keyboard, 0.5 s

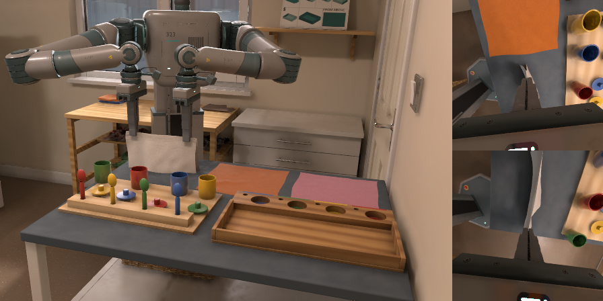R -298 382 1374, 0 100 0, -25 0 -97, 2. L -116 382 1323, 0 100 0, -25 0 -97, 2. Base. Camera 505, 1 30 95, 100 -3 0

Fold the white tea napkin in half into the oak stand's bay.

R> r16 w1 x2 L> r15 x2
